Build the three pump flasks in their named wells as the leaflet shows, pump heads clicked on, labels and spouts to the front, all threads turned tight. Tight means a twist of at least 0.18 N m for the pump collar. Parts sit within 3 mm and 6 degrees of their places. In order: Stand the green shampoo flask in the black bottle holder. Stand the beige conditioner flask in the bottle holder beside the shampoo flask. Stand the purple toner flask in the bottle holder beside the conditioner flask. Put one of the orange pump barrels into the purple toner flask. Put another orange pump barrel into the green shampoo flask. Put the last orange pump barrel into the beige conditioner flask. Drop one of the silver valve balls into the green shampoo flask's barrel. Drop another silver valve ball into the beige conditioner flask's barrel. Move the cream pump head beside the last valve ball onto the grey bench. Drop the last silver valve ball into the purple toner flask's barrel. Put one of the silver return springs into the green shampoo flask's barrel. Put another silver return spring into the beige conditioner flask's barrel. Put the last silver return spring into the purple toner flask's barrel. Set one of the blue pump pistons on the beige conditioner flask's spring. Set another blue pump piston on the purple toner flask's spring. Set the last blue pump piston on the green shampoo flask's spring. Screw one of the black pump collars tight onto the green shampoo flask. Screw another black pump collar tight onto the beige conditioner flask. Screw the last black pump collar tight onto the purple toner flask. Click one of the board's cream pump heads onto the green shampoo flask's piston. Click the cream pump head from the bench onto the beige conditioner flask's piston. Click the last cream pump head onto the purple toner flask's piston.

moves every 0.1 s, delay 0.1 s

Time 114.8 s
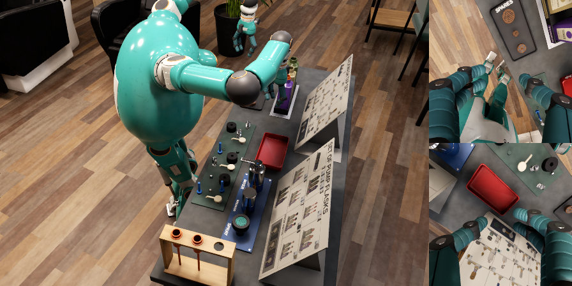C543 R556697518502600502455499590036t500473645i512526647m488526647e518639451 L538699610497600502570504429044t500534646i512472647m488472647e507628675

R482493450499500502500 L523504452500490500500t500497500i500501500m500501500e530500455
R483493450499500501500 L522503452500490500500t500491498i500505499m500505499
R482494450498500501500 L522505452500489500500t500498501i500497501m500497501
R483493451 L522504452500489499500
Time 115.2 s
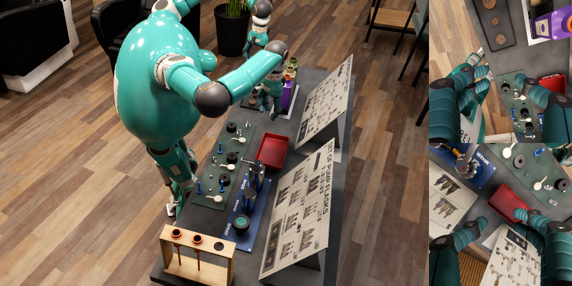C543 R548694495501600501455499589036t500473645i512526647m488526647e496640440 L548701589496600502581505442033t500527645i512476646m488476646e519629654

R484493454 L522503452500490499500t500501501
R487495462 L522503453500490500500
R490496472499500501500 L521504456500490500500
R495498485 L517503464500492500500
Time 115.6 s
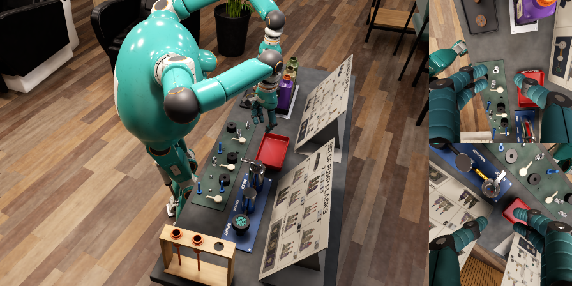C543 R542692478500600501455500589036t500473645i512526647m488526647e480641437 L558703568495600502589506455037t500528646i512474647m488474647e526633632

L513502473500494500500
R500500500 L507501486
hold
hold
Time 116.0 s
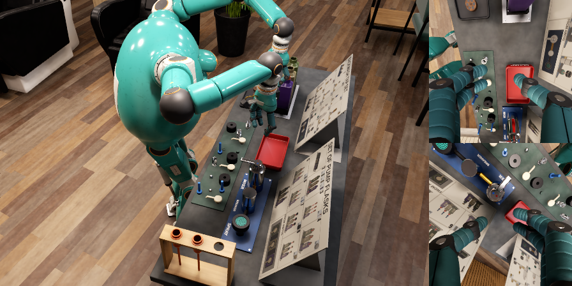C543 R542692477500600500455500589036t500473645i512526647m488526647e479641437 L561703561494600502591506460037t500528646i512474647m488474647e527636623

hold
hold
B500498497
B500495492
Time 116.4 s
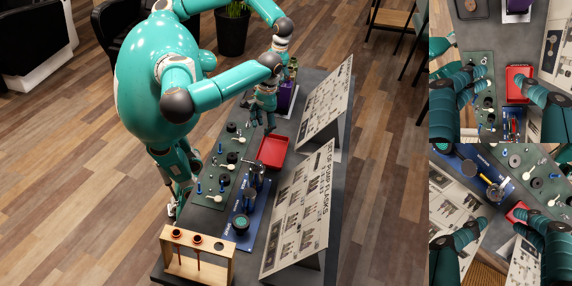C543 R542692477500600500456500590036t500473645i512526647m488526647e479641436 L561703560495600502591506460037t500528646i512474647m488474647e527636623

L500500499 B500491486
B499488481
B499484475
B499481470
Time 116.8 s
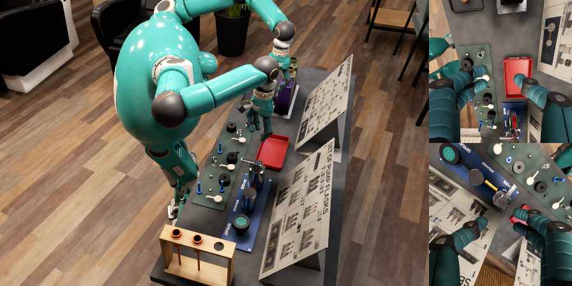C543 R537692467500600500461500592036t500473645i512526647m488526647e472641430 L561703549495600502589506455037t500528646i512474647m488474647e530636614

B499478465
B499475461
B498472456
B498470453
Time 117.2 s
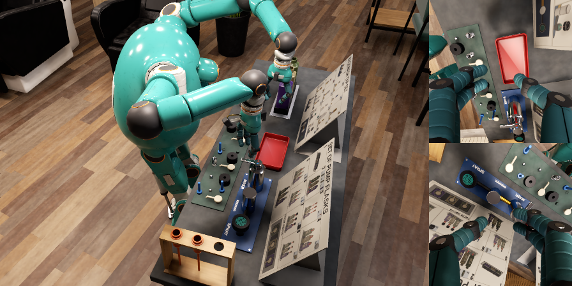C543 R525692447500600500472500596036t500473645i512526647m488526647e456641418 L559703526495600503583506444037t500528646i512474647m488474647e536636594

B497468449
B497467446
B497465444
B497464443
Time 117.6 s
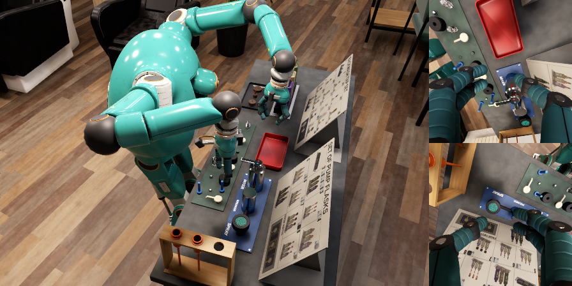C543 R508692425500600500486500599036t500473645i512526647m488526647e439641408 L553703499495600504574506433037t500528646i512474647m488474647e540636573

B497463441
B497462440
B497462439
B497462440
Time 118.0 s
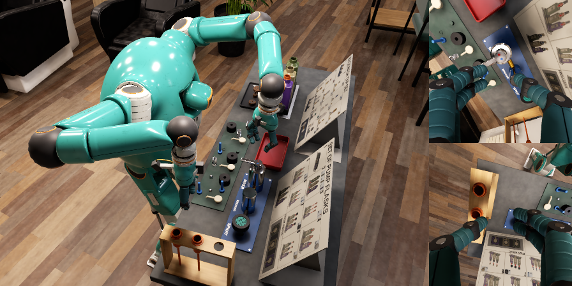C543 R482692401500600500505500600036t500473645i512526647m488526647e411641398 L539703465496600504560506421037t500528646i512474647m488474647e540636541

B497463441
L500500500 B497464442
B497465444
B498466446
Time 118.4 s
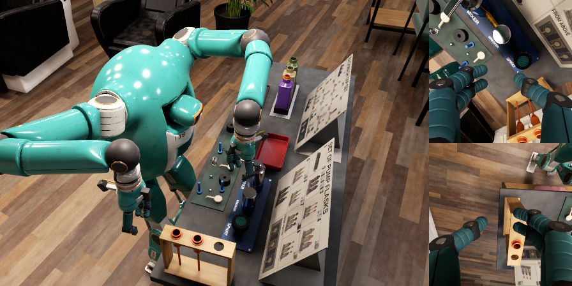C543 R452692383500600500523500597036t500473645i512526647m488526647e381641392 L520703435497600505545506411037t500528646i512474647m488474647e534636509

B498468449
B498470452
B498473456
B498475461
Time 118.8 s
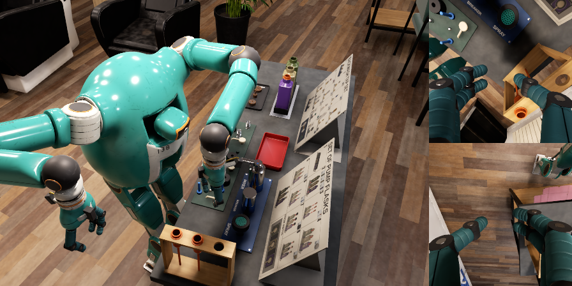C543 R421692371500600500539500592036t500473645i512526647m488526647e350641392 L497703411498600506529506405037t500528646i512474647m488474647e522636478

L500500501499500500500 B499478465
B499481470
B499484475
B499488481
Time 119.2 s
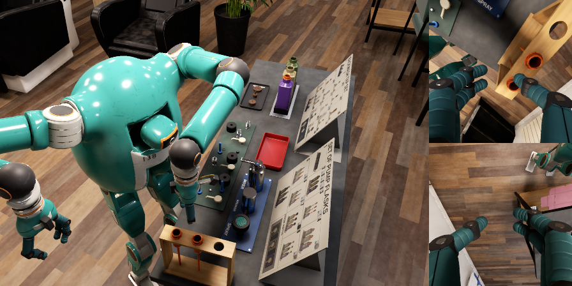C543 R405692367500600500547500588036t500473645i512526647m488526647e337641394 L484703400499600505521505402037t500528646i512474647m488474647e516636466

B500492486
B500495491
hold
L501500500
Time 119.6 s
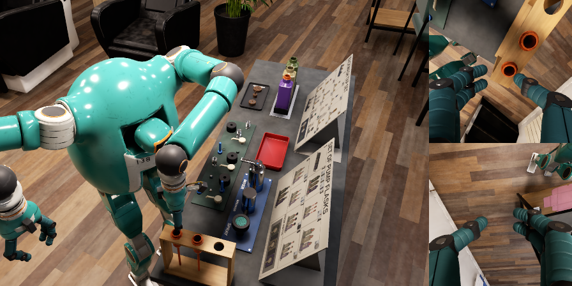C543 R398692366500600500550500587036t500473645i512526647m488526647e330641396 L478703396499600505517505402037t500528646i512474647m488474647e512636459

hold
hold
R500500500
hold
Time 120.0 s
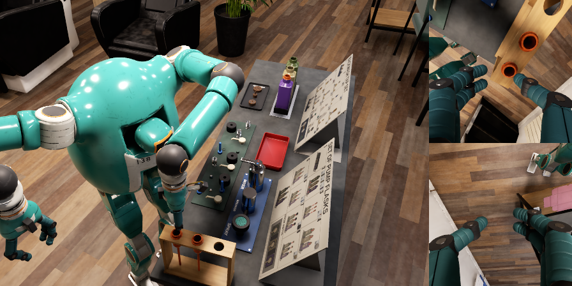C543 R398692366500600500550500587036t500473645i512526647m488526647e330641396 L478703396499600505517505402037t500528646i512474647m488474647e512636459

hold
L500501500
L499506496
L497512492
L496517490
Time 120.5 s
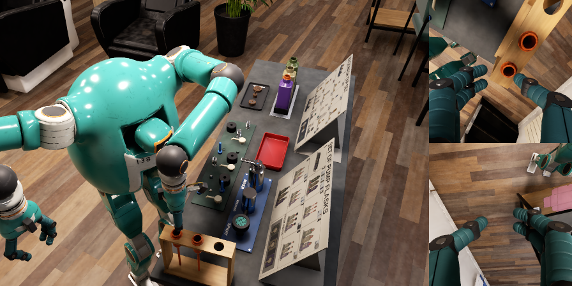C543 R398692366500600500550500587036t500473645i512526647m488526647e330641396 L478705395499600505517505402037t500528646i512473647m488473647e511638458

L496519491
L498517495
L500513498
L500507499500500500500
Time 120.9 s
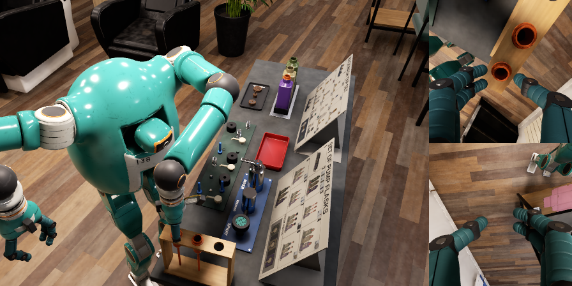C543 R398692366500600500550500587036t500473645i512526647m488526647e330641396 L477713392499600505517505402037t500528646i512473647m488473647e509642455

hold
hold
hold
L500502500
L499505500
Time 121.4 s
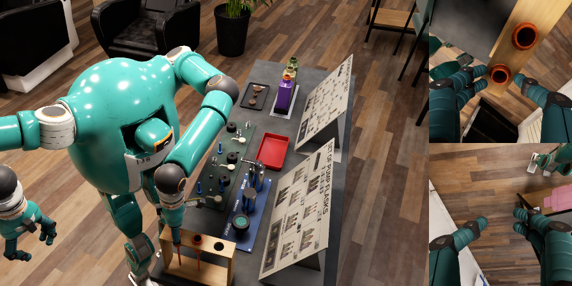C543 R398692366500600500550500587036t500473645i512526647m488526647e330641396 L477714391499600505517506402037t500528646i512473647m488473647e508643455

L499505501
L500504501
hold
Lm500499500
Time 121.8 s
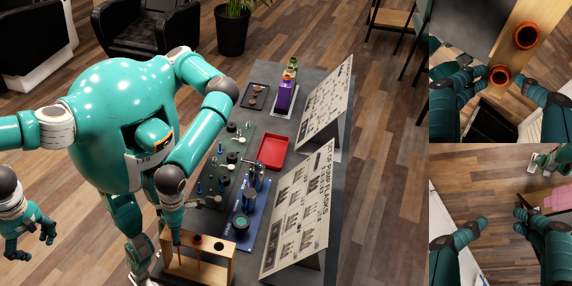C543 R398692366500600500550500587036t500473645i512526647m488526647e330641396 L477715391498600505517505402037t500528646i512473647m488474646e509643455

L500502500
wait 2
L501499501t500496500i500505500m500503500
L502497501t500495500m500504500
Lt500495500i500506500m500504500
Lt500501500i500506500m500504500
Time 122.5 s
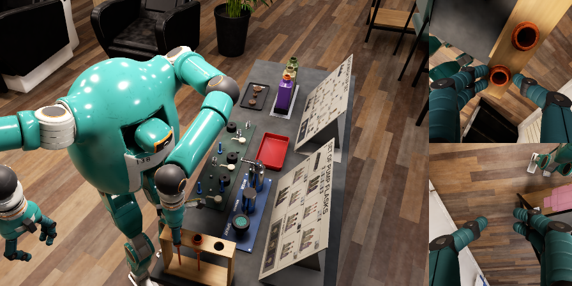C543 R398692366500600500550500587036t500473645i512526647m488526647e330641396 L477714392499600505517505402031t500525646i512477647m488476646e509643455

Lt500502500i500505500m500504500
Li500506500m500504500
Li500506500m500504501
Lt500499500i500506500m500504501
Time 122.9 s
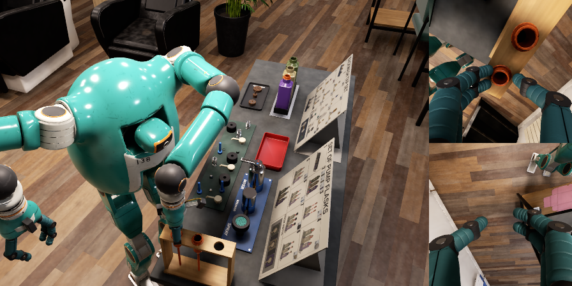C543 R398692366500600500550500587036t500473645i512526647m488526647e330641396 L477714392499600505517505402028t500527646i512483647m488480646e509643455

Lt500499500i500500499m500505500
Lm500506499
Lm500506499
Lt500497499i500502499m500501499
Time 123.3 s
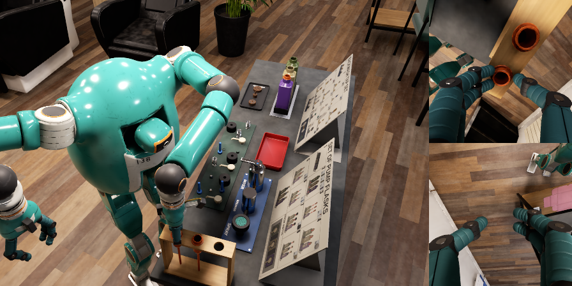C543 R398692366500600500550500587036t500473645i512526647m488526647e330641396 L477714392499600505517505402026t500527646i512484646m488485647e509643455

Lt500492498i500506499m500504498
Lt500487496i500509497m500508496
Lt500485495i500511496m500510496
Li500511496
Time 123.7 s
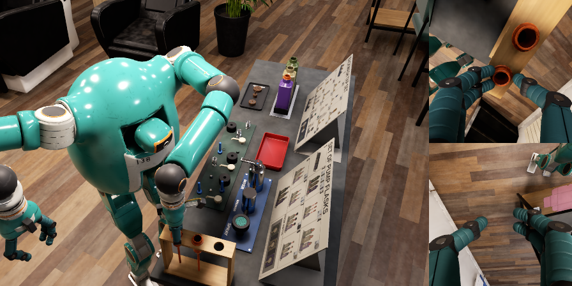C543 R398692366500600500550500587036t500473645i512526647m488526647e330641396 L477714392499600505517505402025t500527646i512485646m488485646e509643455

hold
hold
Lm500509497
Lt500490497m500510497
